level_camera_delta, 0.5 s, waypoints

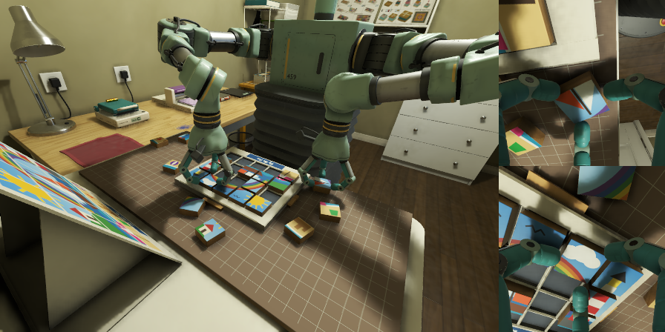R -88 334 484, -1 100 1, -82 -2 58, 51, tips 0 -32 134, 31 16 137, -30 16 135. L 212 351 500, 0 100 -2, 25 1 97, 49, tips 0 32 133, 28 -16 132, -28 -16 132. Base. Camera 377, 2 52 86, 100 -4 0

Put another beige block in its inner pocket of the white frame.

R501482500500500500510t500493506i502504503m497503506 L500500500500499501499t500500500i498500500m502500500 B501499500
